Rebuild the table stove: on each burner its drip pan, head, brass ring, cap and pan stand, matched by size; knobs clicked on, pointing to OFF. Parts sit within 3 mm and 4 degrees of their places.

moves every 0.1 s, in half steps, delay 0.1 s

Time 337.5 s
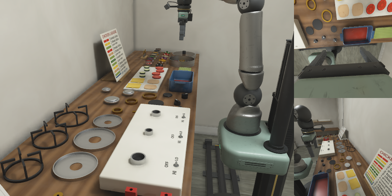C522 R546549587500600500520500598110e602503517

hold
B500505500
B500518500
B500534500
B500546501
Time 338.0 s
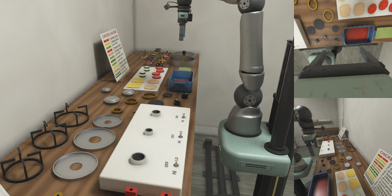C522 R545549580500600500520500598110e600503510

B501551501
B501549500
B500541500
B500527500
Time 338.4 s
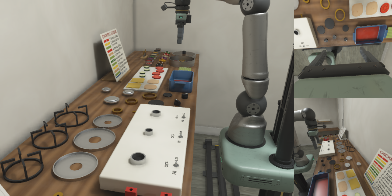C522 R540549559500600500520500598110e596503489

hold
hold
hold
hold
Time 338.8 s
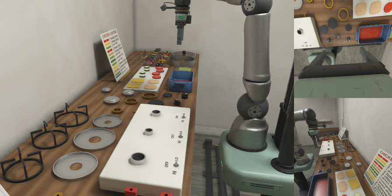C522 R540549557500600500520500598110e595503487

hold
R498502498500500500460
R485514487500504500460
R466530477500508500460
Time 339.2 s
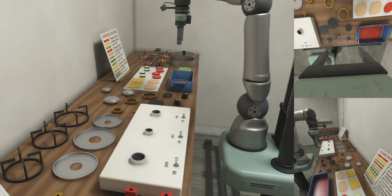C522 R538550556500600500521500598070e596503487

R445548462500510500460
R430564449500514500462
R421572442500516500500
R417574442500518500500
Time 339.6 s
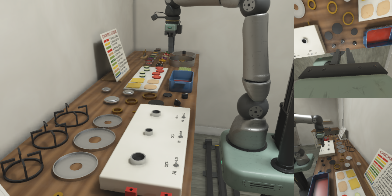C522 R524563546500600500531500595020e592503486

R417574442500518500500
R419576440500516502500
R419576442500516502500
R419574442500516500500
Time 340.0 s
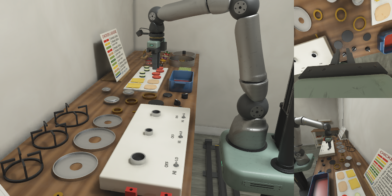C522 R506580533500600500543500590020e581505484

R419574442500516500500
R419574442500518502500
R419576442500518502500
R419578442500516500500
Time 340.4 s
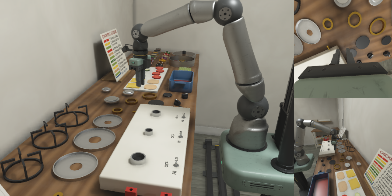C522 R488596520500600500555500584020e565510482

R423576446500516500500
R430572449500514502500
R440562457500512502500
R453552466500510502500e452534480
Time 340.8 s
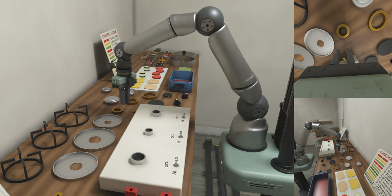C522 R473612509501600500564499577020e550519478

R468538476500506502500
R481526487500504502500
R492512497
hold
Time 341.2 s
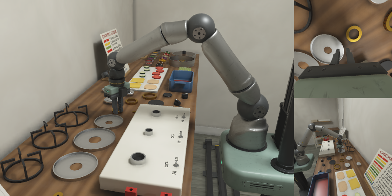C522 R468618505500600500566500575020e545523475

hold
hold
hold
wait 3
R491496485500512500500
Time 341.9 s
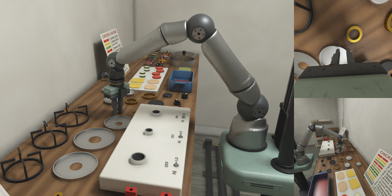C522 R468618506500600500566500575020e545523475

R479492466500528500500
R465490445500542500500
R459490433500550500500
R461496437500548500500
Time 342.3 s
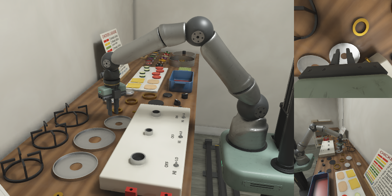C522 R461616495500600500585500552020e542526469

R468504446498540500500
R477510466498528500500
R486512481500516500500
R495508492
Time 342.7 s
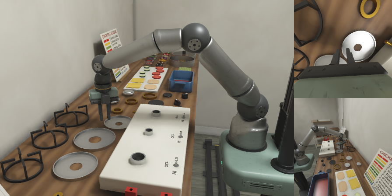C522 R456618486500600500595500532020e538530465

hold
hold
R500510500
R500520500
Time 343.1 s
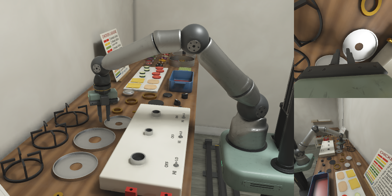C522 R456619486500600500595500532020e538530464

R500522500
R500518500
R500514500
R500510500
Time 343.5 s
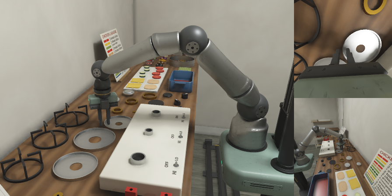C522 R456623486500600500595500532020e537531464

hold
R500502500
R500500500500500500480
hold
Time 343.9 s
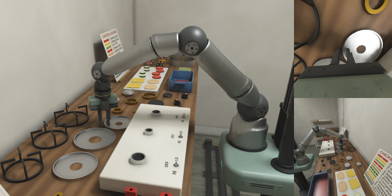C522 R456624486500600500595500532011e537532464

hold
hold
hold
hold
R500478500
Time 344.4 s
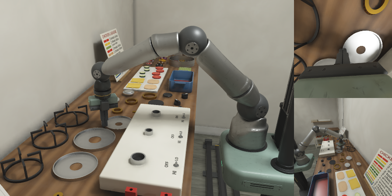C522 R456624486500600500595500532001e537532464

R500452500
R500420500
R502400498
R507388491
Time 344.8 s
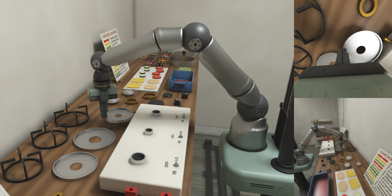C522 R456608486500600500595500532001e541527465

R514388479
R529400458
R543418438
R556450421
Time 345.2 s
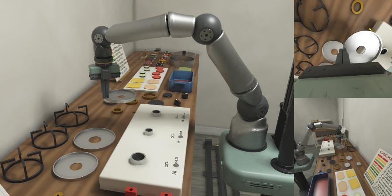C522 R462586477500600500595500532001e551520464

R565482409
R567512404e564470471
R563532409
R557548415
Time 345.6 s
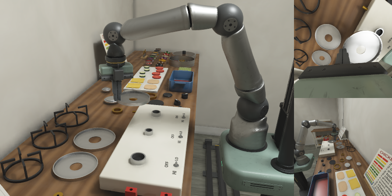C522 R476587457500600500595500532001e565513458

R552554428
R540556445
R527552462
R514540479
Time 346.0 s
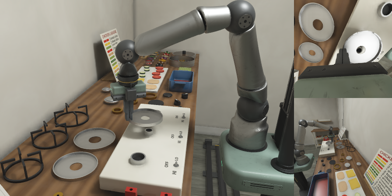C522 R485599445500600500595500532001e570511455

R507528489
R504514496
hold
hold
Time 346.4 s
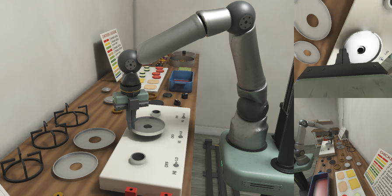C522 R486603443500600500595500532001e570512455

hold
R504504496
R505508492
R506510494
R502510498
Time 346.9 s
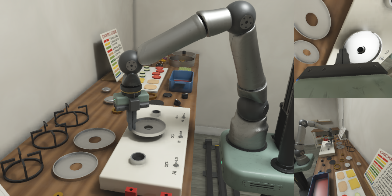C522 R487604442500600500595500532001e570512454

R500510500
R500512500
R500514500
R500514500
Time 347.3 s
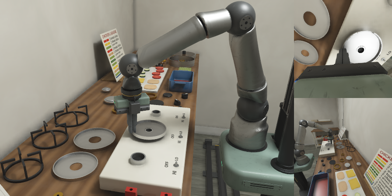C522 R487607442500600500595500532001e569512454

R500510500
R500506500
R500504500
hold
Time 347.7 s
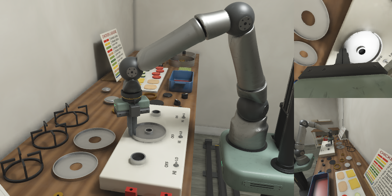C522 R487609442500600500595500532001e568513453

hold
hold
R500500500500500500514
hold
hold
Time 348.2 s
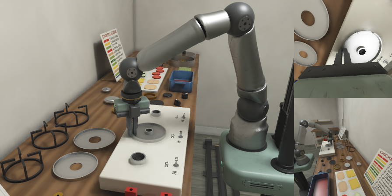C522 R487609442500600500595500532015e568513453

hold
R500490500
R500470500
R489458511500504500500
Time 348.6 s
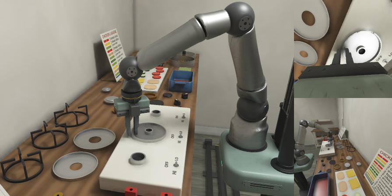C522 R487606442500600500595500532015e569512454

R472458530500508500500
R454476554500514500506
R439504571500518500500
R437532571500518500500
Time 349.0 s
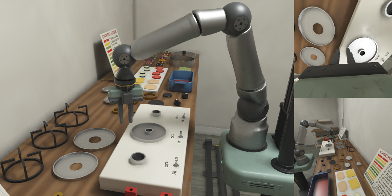C522 R478601452500600500597500522021e563514455

R447550560500514500500
R465558539500510500500
R483560517
R496550504
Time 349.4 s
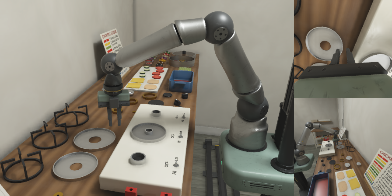C522 R469613461501600500599499515021e553520455

R500536500
R500522500
hold
hold
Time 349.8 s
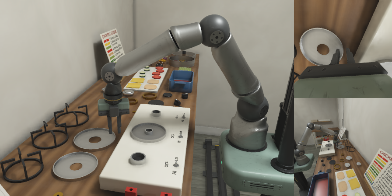C522 R469618462500600500599500515021e551522454

hold
R500510500
R500518500
R500520500
R500518500
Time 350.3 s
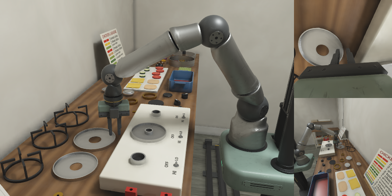C522 R469621462500600500599500515021e550523454

R500516500
R500510500
hold
hold
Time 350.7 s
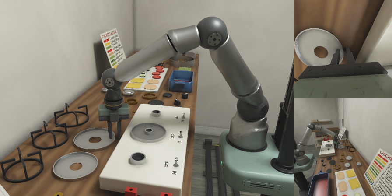C522 R469624462500600500599500515021e549523454

R500500498500500500479
hold
hold
hold
hold
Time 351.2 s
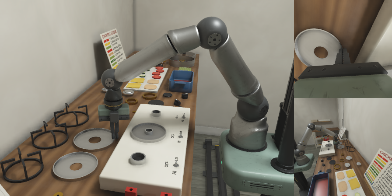C522 R469624461500600500599500515002e549523454

hold
R502478500
R502454500e520486498
R509428491500494502500
R520416476500484500500
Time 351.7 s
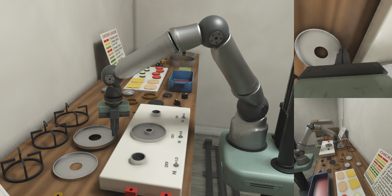C522 R470617461500600500599500515002e553520454

R540422453500468500500
R559442429500454500500
R572462416500444500500
R575476414500442500500
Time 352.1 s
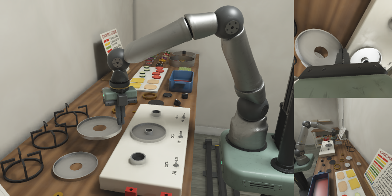C522 R480602449500600500591500542002e567512456

R573488414500444500500
R570496418500446500500
R559504431500454498500
R546508446500464498500
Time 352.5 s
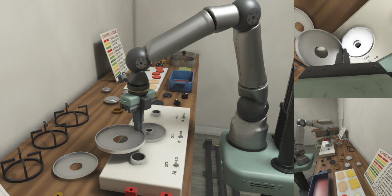C522 R496600431500600500565500576002e577508457

R529512466498476500500
R519514480498488500500
R507508491500496500500
R502504496500498500500
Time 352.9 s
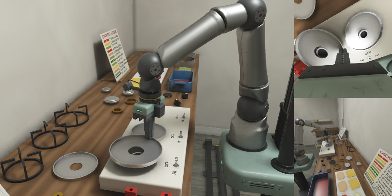C522 R502602424500600500553500585002e578508457

R500500500
hold
R500500500
R504504496
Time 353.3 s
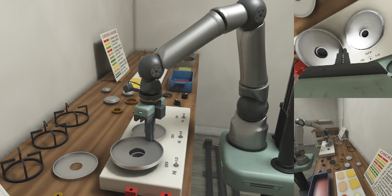C522 R502602424500600500552500585002e578508457

R507508491
R506510494
R500510498
R498510500
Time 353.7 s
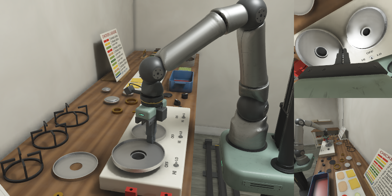C522 R503604423500600500552500585002e578508456

R500512500
R500512500
R500512500
R500510500
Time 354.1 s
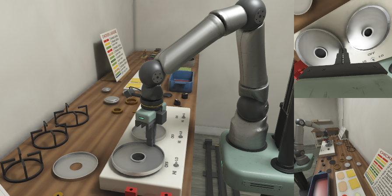C522 R503607423500600500552500585002e577509455

R500508500
hold
hold
hold
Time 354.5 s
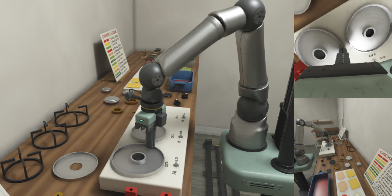C522 R503608423500600500552500585002e577509455

R500500500500500500513
hold
hold
hold
R500490500
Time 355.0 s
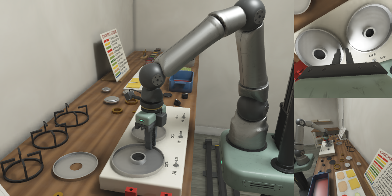C522 R503608423500600500552500585015e577509455

R498470500
R478460504
R447464510
R415480517
